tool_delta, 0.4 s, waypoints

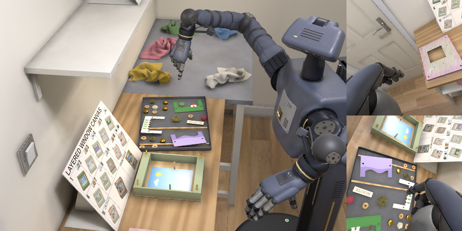R 36 879 1573, 8 92 38, -44 37 -82, 72, tips 15 -12 123, 15 105 124, 6 43 75, -10 40 66, -21 39 59. L 238 813 717, 0 100 0, 99 0 13, 96, tips 15 12 123, 21 -106 124, 4 -106 125, -13 -107 122, -28 -104 102. Base. Camera 1165, -1 59 81, 100 2 0

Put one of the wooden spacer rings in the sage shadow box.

R512483515500512501501t500500500i500500501m500500500r500501500l500500500 L500500500 B500500500
